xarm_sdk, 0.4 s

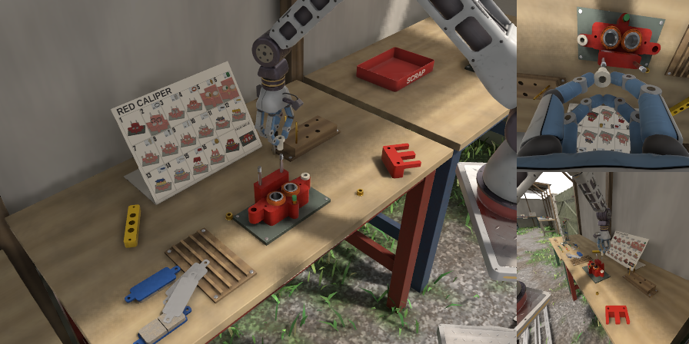R 748 -221 1029, 0 -1 -100, 56 83 0, 18, tips 18 -17 146, 18 17 146, -18 6 143, -18 -6 143. Base. Camera 626 873 1752, 12 -78 -61, -99 -12 -5
arm.set_servo_cartesian([748.5, -221.2, 1028.6, -179.8, 0.3, 146.0])
arm.set_gripper_position(122)
arm.move_thumb(18.3, -17.4, 146.5)
arm.move_index(18.4, 16.7, 146.4)
arm.move_middle(-18.4, 6.2, 143.3)
arm.move_ring(-18.4, -6.3, 143.4)
base.move(0.0, 0.0, 0.0)

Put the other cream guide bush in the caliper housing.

arm.set_servo_cartesian([792.9, -118.2, 1030.4, -179.9, 0.2, 172.7])
arm.set_gripper_position(24)
arm.move_thumb(18.3, -7.8, 143.1)
arm.move_index(18.4, 2.7, 141.4)
arm.move_middle(-18.4, 1.0, 140.9)
arm.move_ring(-18.4, -1.3, 141.0)
